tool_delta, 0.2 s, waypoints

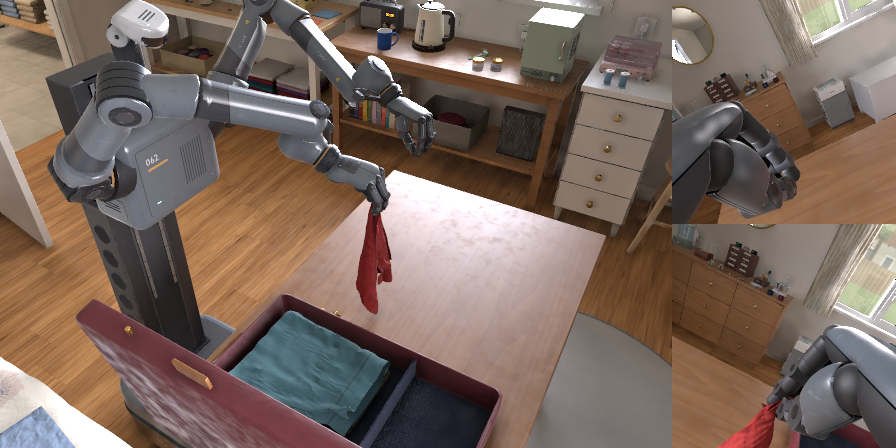R 81 713 986, 38 92 7, 81 -30 -50, 0, tips 13 46 122, 24 49 125, 6 52 127, -13 48 121. L 185 712 1191, 14 92 -36, -84 31 45, 0, tips 15 -42 122, 24 -52 124, 6 -52 125, -13 -51 121. Base. Camera 1054, -1 62 79, 100 2 0

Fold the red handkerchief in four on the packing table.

R485503497502502496500t508528485i498479489m500485492r500501500 L497502499500500500500t501499500i500501500m500502499r500500500 B500500516
